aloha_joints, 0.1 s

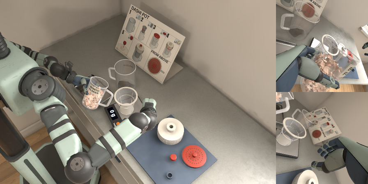R joints 106 116 80 113 53 -24 -117, 352 -443 223, 22 14 -97, 81 52 26, 26, tips 13 20 105, 18 59 106, 3 59 106, -10 59 102. L joints 31 22 106 127 17 48 -22, 296 -170 188, -20 -97 -17, -85 9 52, 80, tips 12 7 104, 18 -87 105, 3 -84 105, -11 -83 102. Torso joints 776. Base. Camera -142 -815 1130, 47 40 -78, 65 -76 0
[0.546, 0.382, 1.850, 2.216, 0.300, 0.843, -0.383, 0.99, 0.012, 0.007, 0.104, 0.018, -0.087, 0.105, 0.003, -0.084, 0.105, -0.011, -0.083, 0.102, 1.859, 2.031, 1.400, 1.976, 0.919, -0.410, -2.043, 0.32, 0.013, 0.020, 0.105, 0.018, 0.059, 0.106, 0.003, 0.059, 0.106, -0.010, 0.059, 0.102, 0.776, 0.000, 0.000, 0.000]

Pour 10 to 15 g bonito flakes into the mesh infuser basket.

[0.588, 0.234, 1.834, 2.072, 0.408, 0.758, -0.309, 0.80, 0.013, -0.026, 0.106, 0.018, -0.070, 0.109, 0.003, -0.073, 0.105, -0.011, -0.078, 0.103, 1.859, 2.032, 1.396, 1.977, 0.915, -0.409, -2.045, 0.32, 0.013, 0.020, 0.105, 0.018, 0.059, 0.106, 0.003, 0.059, 0.106, -0.010, 0.059, 0.102, 0.778, 0.000, 0.000, 0.000]
